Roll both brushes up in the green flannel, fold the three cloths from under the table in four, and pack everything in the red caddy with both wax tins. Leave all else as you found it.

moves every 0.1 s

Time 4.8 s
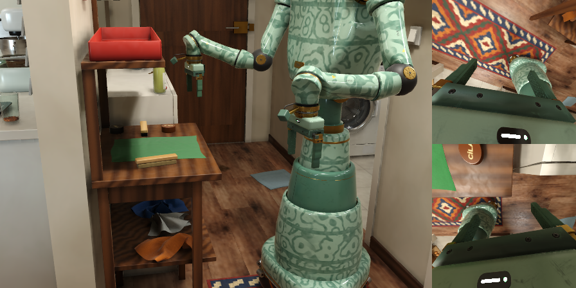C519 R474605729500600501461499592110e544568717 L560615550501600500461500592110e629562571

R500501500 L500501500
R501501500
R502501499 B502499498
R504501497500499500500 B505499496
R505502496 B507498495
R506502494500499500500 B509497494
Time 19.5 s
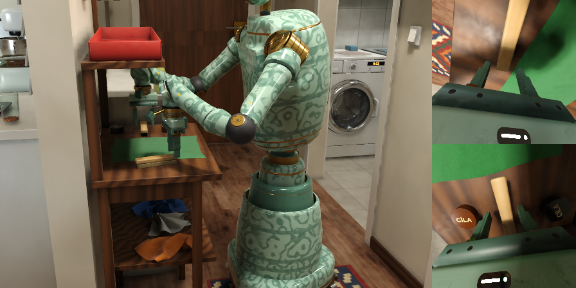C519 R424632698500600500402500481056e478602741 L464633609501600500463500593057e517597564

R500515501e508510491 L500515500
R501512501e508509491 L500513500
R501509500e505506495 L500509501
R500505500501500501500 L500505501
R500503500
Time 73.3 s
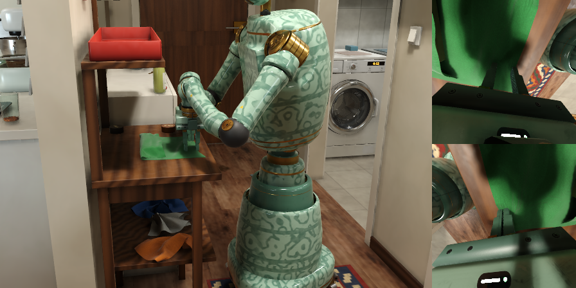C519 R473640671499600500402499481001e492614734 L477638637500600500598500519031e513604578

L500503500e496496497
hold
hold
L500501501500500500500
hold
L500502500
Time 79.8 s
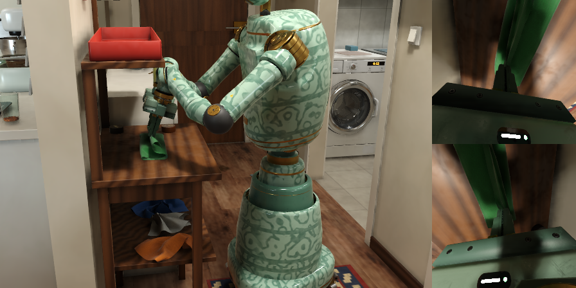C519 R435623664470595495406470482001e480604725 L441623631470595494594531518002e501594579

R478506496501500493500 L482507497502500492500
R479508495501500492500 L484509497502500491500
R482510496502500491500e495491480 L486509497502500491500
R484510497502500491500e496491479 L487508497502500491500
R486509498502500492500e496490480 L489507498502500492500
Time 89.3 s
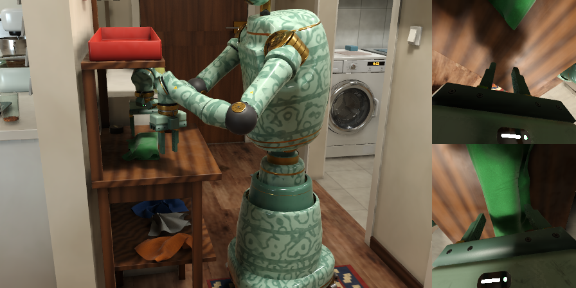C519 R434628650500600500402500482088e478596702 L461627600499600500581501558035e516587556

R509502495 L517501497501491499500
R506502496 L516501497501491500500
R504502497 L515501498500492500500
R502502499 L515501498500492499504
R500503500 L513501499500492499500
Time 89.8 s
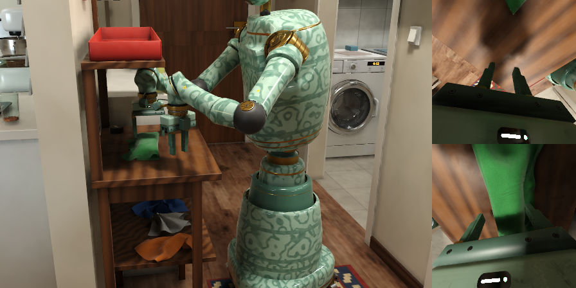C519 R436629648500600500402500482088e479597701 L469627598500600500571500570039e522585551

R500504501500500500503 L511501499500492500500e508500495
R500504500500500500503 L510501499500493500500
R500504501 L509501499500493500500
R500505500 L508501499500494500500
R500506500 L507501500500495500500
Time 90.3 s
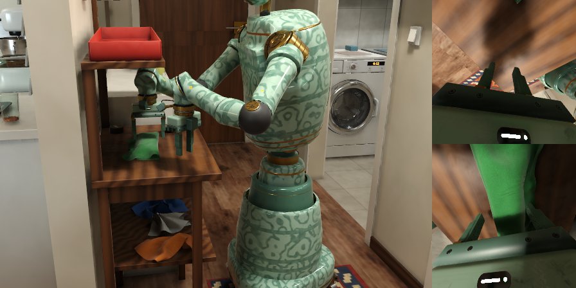C519 R436631648500600500402500482091e480598701 L474627598500600500562500579039e525584549

R501506500 L506501500500496500500
R501506500 L506501500500496500500
R500506500 L506501500500496500500
R500506500 L505501500500496500500
R501507500 L504501500500496500500
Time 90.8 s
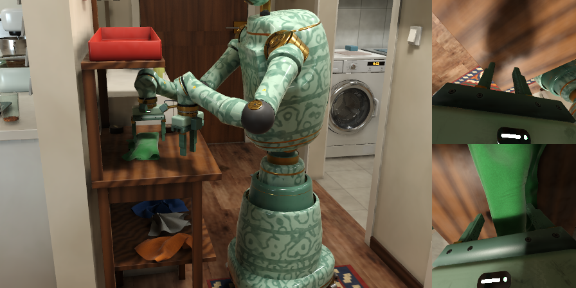C519 R436633648500600500402500482091e482599700 L476627598500600500556500583039e527583547

R501507500 L504501500500497500500
R500506500 L504501499500497500500
R500506500 L503501500500497500500
R500506500 L502501500500497500500
R500506500 L502501500500497500500
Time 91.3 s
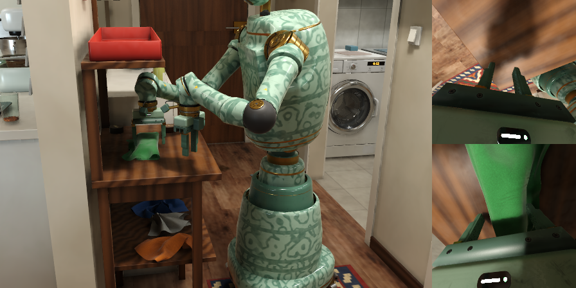C519 R436636648500600500402500482091e484600699 L478627598500600500551500586039e528583546

R500505500 L501501500500497500500
R501505500 L501501501
L501500501500499500500
hold
hold
hold
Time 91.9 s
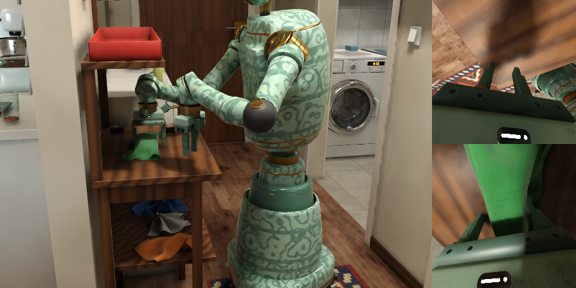C519 R436638648500600501402500482091e484601699 L478627598500600500549500587039e528583546

R498502500500500500493
R497503500500500500485 L500501500
hold
R499502500
hold
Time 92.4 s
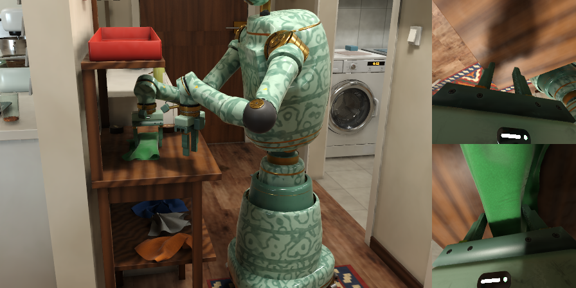C519 R435638648500600501402500481076e484600698 L478627598500600500549500587039e528583546

R500501500500500500492
R500501500
hold
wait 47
R501501500500500500492
hold
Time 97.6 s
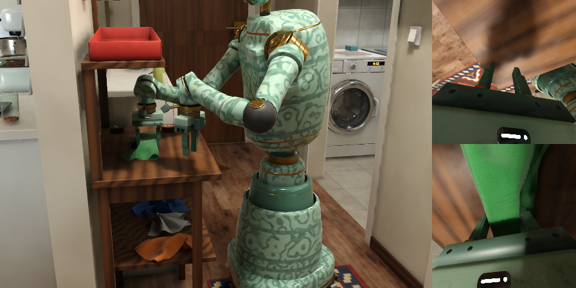C519 R435638648500600501402500481061e484600698 L478627598500600500549500587039e528583546

hold
hold
R500501500500500500490
R500501500500500500490
R502503500500500499490
R500501500500500500490
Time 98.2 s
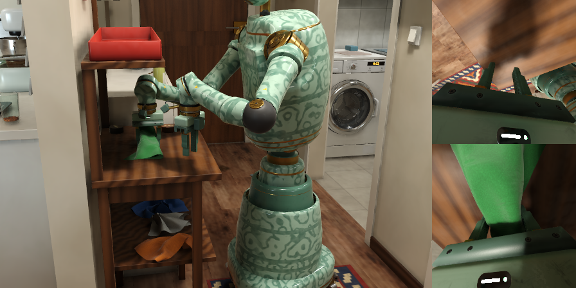C519 R435638648498600501402499482059e485601698 L478627598500600500549500587039e528583546

R500500500500500499490
R500501501500499499490
R501502501500499499490
R500501500500500499490
R500501500500500500490
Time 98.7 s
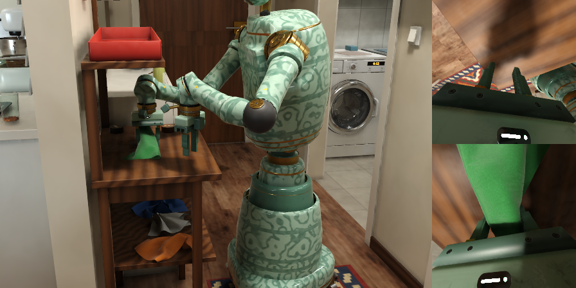C519 R435638648499600501402499481057e485600698 L478627598500600500549500587039e528583546

hold
hold
R501496500
R501491500
R501488500500500499500
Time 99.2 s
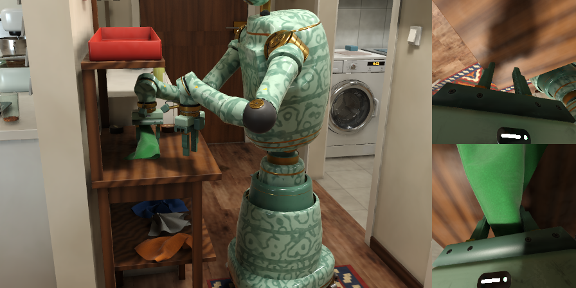C519 R435636648499600501402499481057e484600698 L478627598500600500549500587039e528583546

R501487500
R501486500
R501487500500500498500
R501488501
R500488501
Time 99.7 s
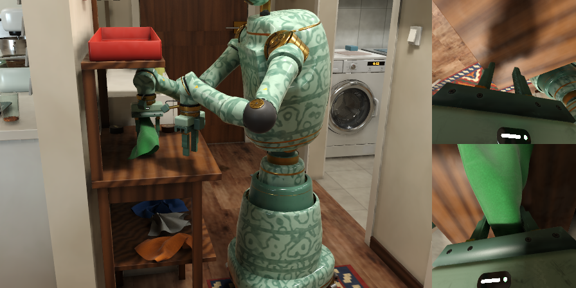C519 R435629648500600501402500481057e480597700 L478627598500600500549500587039e528583546

R501492500
hold
hold
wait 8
R500501502
R499501505
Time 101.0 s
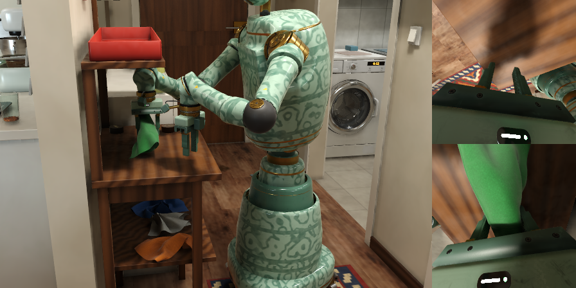C519 R435627648500600501402500481057e479596700 L478627598500600500549500587039e528583546

R499501506
R499500506
R499501506
R499501506499500499500
R500501506
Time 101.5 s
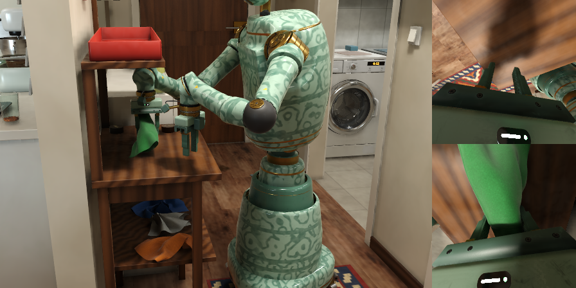C519 R435627651500600500402500481057e478597703 L478627598500600500549500587039e528583546

R499501506
R499501506
R499502506
R499502506
R499502506
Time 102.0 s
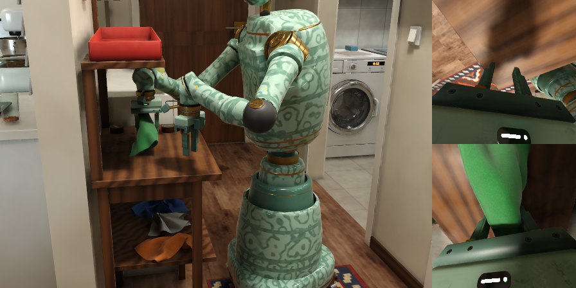C519 R434628654500600500402500481057e478598706 L478627598500600500549500587039e528583546

R499502506
R498503505
R498504504
R497504503
R496504502
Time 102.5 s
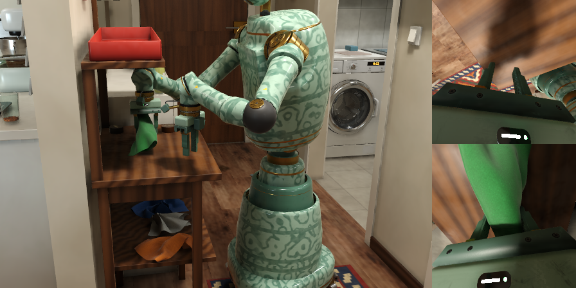C519 R433629656501600500402501481057e478599707 L478627598500600500549500587039e528583546

R496504501
R496504501500500500500
R495504501
R495503501e498498500
R495503500e498497500
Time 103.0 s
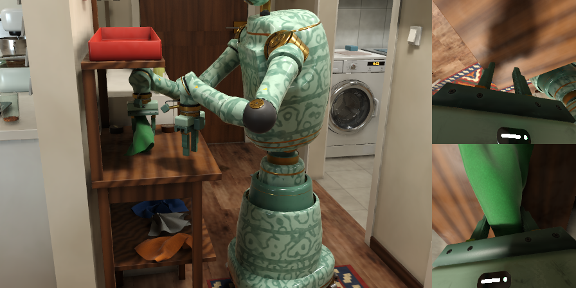C519 R430631657500600500402500481057e479599706 L478627598500600500549500587039e528583546

R495503499e498497499
R495502499e499497497
R496502499e499497497
R495502499e499496497
R495502499e499496497
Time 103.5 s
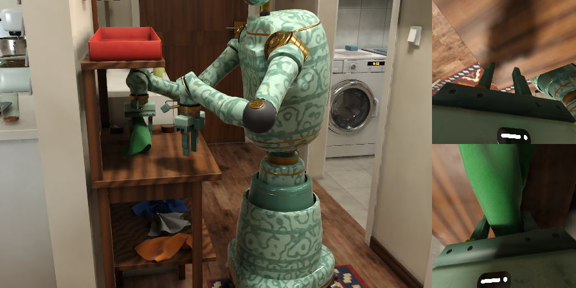C519 R427632657500600500402500481057e478598704 L478627598500600500549500587039e528583546

R494501499e498495497
R494501499e498495497
R495501499e499495496
R495502499e500495496
R495502499e498495497
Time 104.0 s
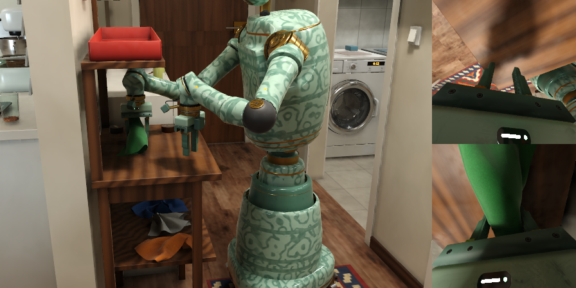C519 R424633656500600500402500481057e478596701 L478627598500600500549500587039e528583546

R495502499e498495497
R495502498e498495497
R495501498e498494497
R495501499
R494502500
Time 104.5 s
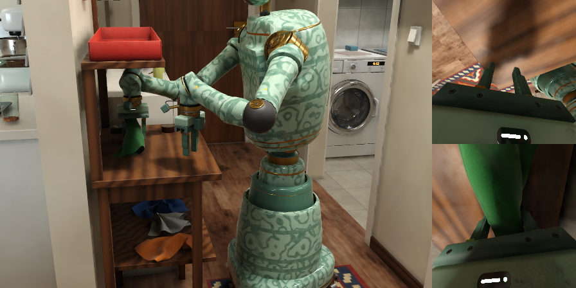C519 R421633655500600500402500481057e477593699 L478627598500600500549500587039e528583546

R495502500
R495502499
R495501498
R495502499
R495502499
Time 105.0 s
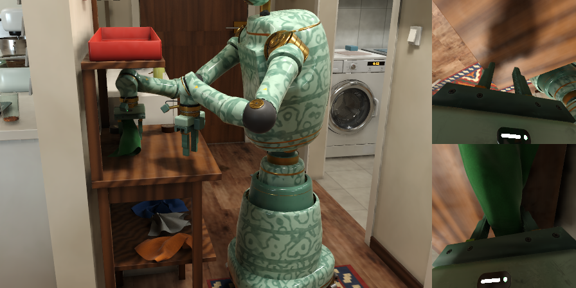C519 R418634655500600500402500481057e476591697 L478627598500600500549500587039e528583546

R495502499
R495501499
R495501499
R495502499
R496502499
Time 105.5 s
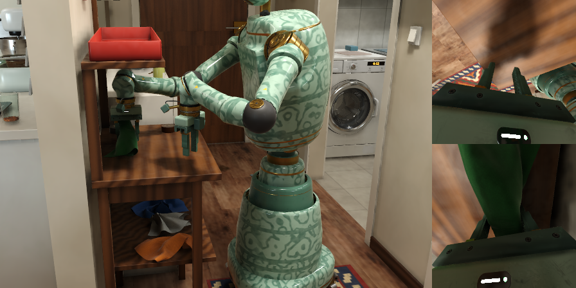C519 R415635654500600499402500481057e475587695 L478627598500600500549500587039e528583546

hold
hold
hold
R500500500
R499501500
R498501500
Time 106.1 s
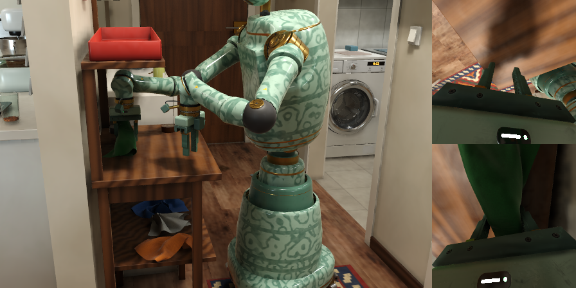C519 R414635654500600500402500481057e474586694 L478627598500600500549500587039e528583546

R497501500
R497501499
R497502499
R497502499
R497502499
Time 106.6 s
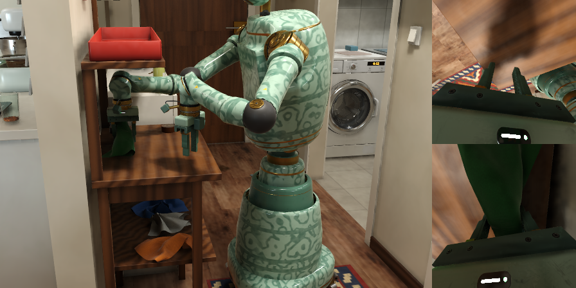C519 R412636654500600500402500481057e473583693 L478627598500600500549500587039e528583546

R497503499
R497503500
R497503500
R497503500500501500500
R497503499
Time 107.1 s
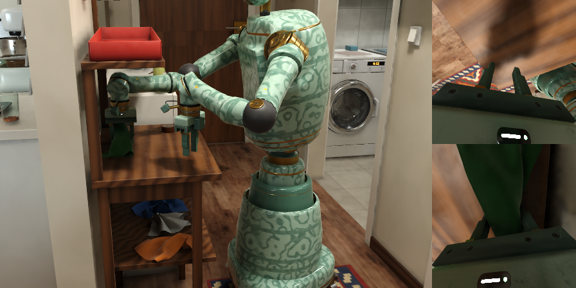C519 R410637654500600499402500482057e472580692 L478627598500600500549500587039e528583546

R498503499
R498503500
R499503500
R499502500
hold
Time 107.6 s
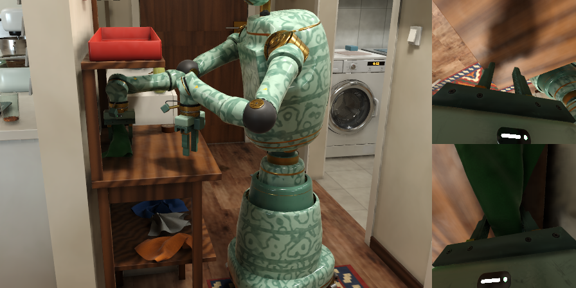C519 R409638653500600499402500482057e471576691 L478627598500600500549500587039e528583546

hold
hold
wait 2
R501502501500500499504
hold
R500502500500500500506
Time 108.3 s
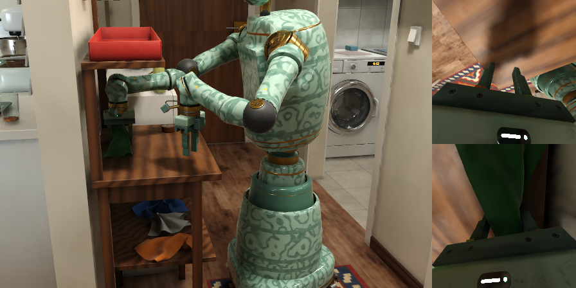C519 R409638653501600500402501482057e471575691 L478627598500600500549500587039e528583546

hold
R500501500500500501510
hold
R500501500500500500490
R500500500
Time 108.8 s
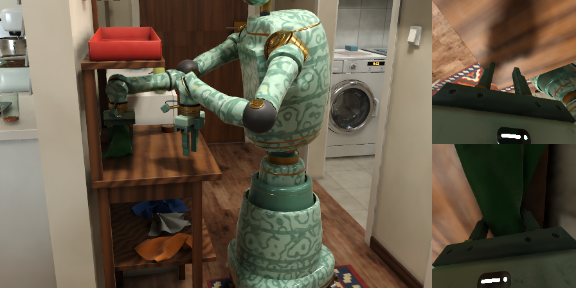C519 R409638653500600500402500482060e471576691 L478627598500600500549500587039e528583546

hold
hold
hold
R500501500
R500501500500500500506
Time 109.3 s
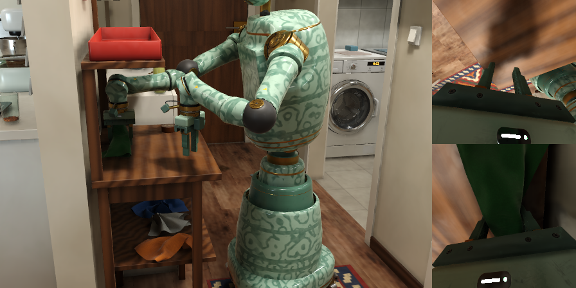C519 R409638653500600500402500482064e471576691 L478627598500600500549500587039e528583546

hold
hold
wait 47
R500501500500500500506
hold
hold
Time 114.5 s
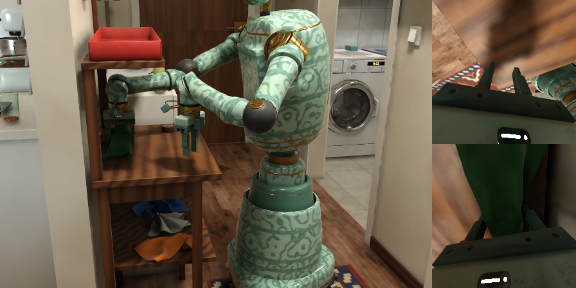C519 R409639653500600500402500482072e471575691 L478627598500600500549500587039e528583546

hold
hold
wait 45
R500500500500500500506
hold
hold
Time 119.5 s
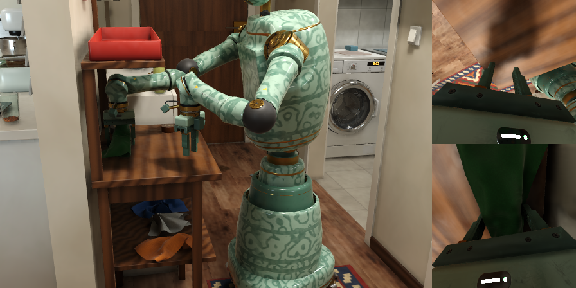C519 R409638653500600500402500482078e471575691 L478627598500600500549500587039e528583546

R501501500
hold
hold
hold
R499497500500500502500
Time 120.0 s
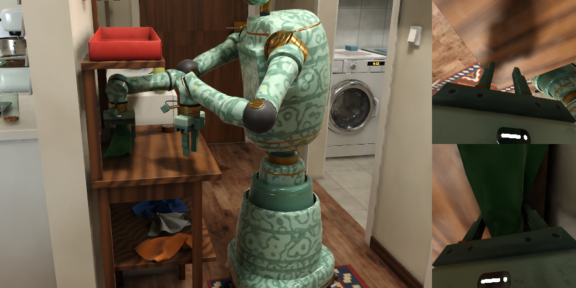C519 R409638653500600500402500482078e471576691 L478627598500600500549500587039e528583546

R500493500500500503503
R500490500500500503500
R501489500499500503500
R501488499499500504500
R501489499499500504503
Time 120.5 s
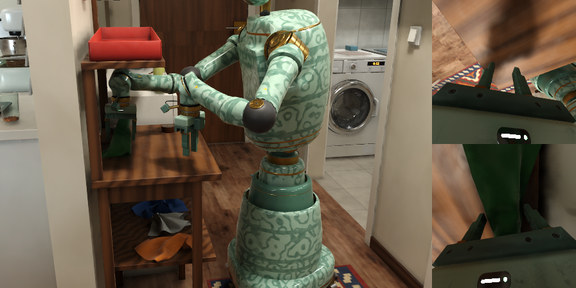C519 R409632653493600499402493482084e473583693 L478627598500600500549500587039e528583546

R501490499499500505500
R501492500499499505500
R501493499499499506500e503510507
R501494498499500506500
R501494497499501507500
